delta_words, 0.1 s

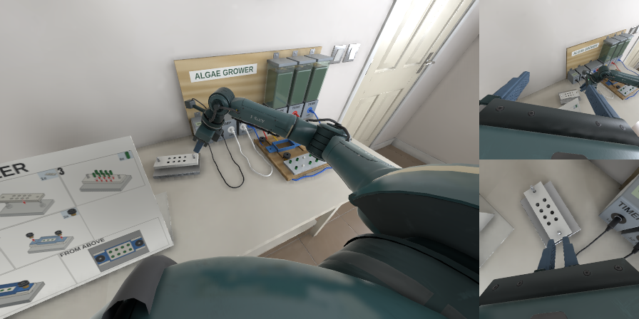R -150 368 453, -49 87 10, 19 -1 98, 16. L -325 -33 186, 5 35 94, 95 26 -15, 110. Base. Head -26 43. Camera 1327, 0 69 73, 100 0 0

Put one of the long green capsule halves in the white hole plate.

R right 43 away 1 cw 9 close 2 L right 0 tipaway 0 B500500500
